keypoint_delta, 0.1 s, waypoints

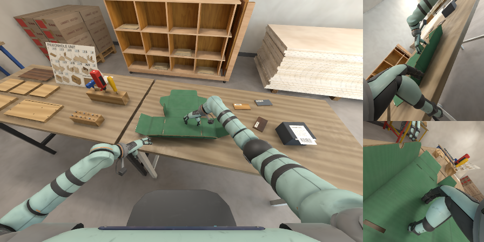R 65 595 456, -1 100 1, -98 -1 22, 59, tips 12 2 104, 17 73 105, 3 74 105. L -189 565 266, 13 98 16, -62 21 -75, 81, tips 13 8 104, 18 -88 105, 3 -87 105. Base. Head 0 49. Camera 609, 0 78 63, 100 0 0

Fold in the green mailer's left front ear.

R499512499498499499507501497t500503500i501502501m500500501 L497510562511497516501503476t500490501i500510501m500511500 B500500500 E503500
